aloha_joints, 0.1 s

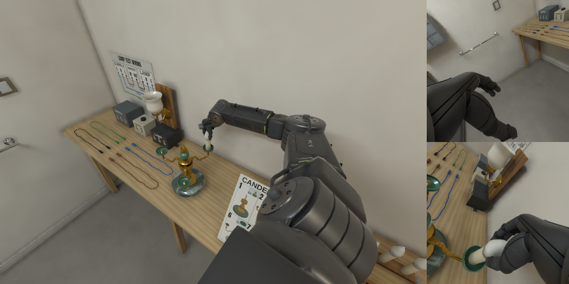R joints 29 73 -37 77 57 -48 34, 519 -572 1059, -1 1 -100, 89 -46 -1, 21, tips 12 19 105, 20 53 106, 6 53 105, -8 36 47, -18 35 43. L joints 3 96 -32 132 45 -31 71, 403 299 1098, 0 -27 -96, -100 -1 0, 65, tips 13 -1 104, 20 -78 106, 5 -78 105, -8 -34 55, -18 -33 50. Torso joints 916. Base. Head -53 41. Camera 104 -69 1594, 45 -60 -66, -79 -61 0
[0.053, 1.680, -0.551, 2.297, 0.781, -0.540, 1.234, 0.81, 0.013, -0.001, 0.104, 0.020, -0.078, 0.106, 0.005, -0.078, 0.105, -0.008, -0.034, 0.055, -0.018, -0.033, 0.050, 0.509, 1.273, -0.648, 1.349, 0.997, -0.843, 0.595, 0.26, 0.012, 0.019, 0.105, 0.020, 0.053, 0.106, 0.006, 0.053, 0.105, -0.008, 0.036, 0.047, -0.018, 0.035, 0.043, 0.916, 0.000, 0.000, 0.000, -0.919, 0.721]

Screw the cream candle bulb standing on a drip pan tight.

[0.052, 1.681, -0.552, 2.295, 0.783, -0.535, 1.233, 0.81, 0.013, -0.001, 0.105, 0.020, -0.077, 0.105, 0.005, -0.078, 0.105, -0.009, -0.034, 0.055, -0.017, -0.033, 0.050, 0.521, 1.253, -0.645, 1.384, 0.864, -0.943, 0.821, 0.07, 0.017, 0.044, 0.097, 0.018, 0.039, 0.101, 0.005, 0.043, 0.101, -0.008, 0.035, 0.047, -0.018, 0.034, 0.044, 0.917, 0.000, 0.000, 0.000, -0.918, 0.721]
